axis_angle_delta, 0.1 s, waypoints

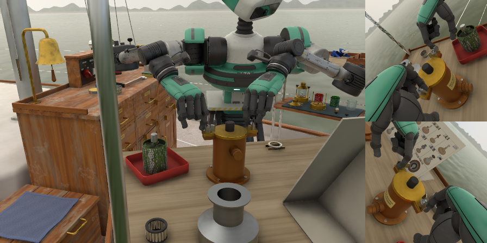R 598 -212 1024, 10 12 -99, 68 72 15, 28, tips 15 15 124, 17 73 125, 6 44 75, -10 40 66, -22 38 59. L 563 -49 1025, 12 -11 -99, -72 67 -16, 29, tips 15 -15 124, 15 -74 124, 6 -43 74, -10 -40 66, -22 -39 59. Base. Camera 1340 -217 1309, -94 -3 -35, -3 100 -1

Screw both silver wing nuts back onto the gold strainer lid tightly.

right position: 0.4 -0.1 0.6; rotation: -0.17 0.15 0.97 0.8; gripper: 2.5; thumb: 0.0 -0.1 0.0; index: 0.2 -0.7 -0.1; middle: 0.0 0.0 -0.1; ring: 0.0 0.0 -0.1; little: 0.1 0.0 0.0
left position: 0.0 -0.5 0.6; rotation: 0.09 -0.17 0.98 0.6; gripper: 2.3; thumb: 0.0 0.1 0.0; index: 0.0 1.0 -0.2; middle: 0.0 0.0 0.0; ring: 0.0 0.0 0.0; little: 0.0 0.0 0.0
base: 0.0 0.0 0.0
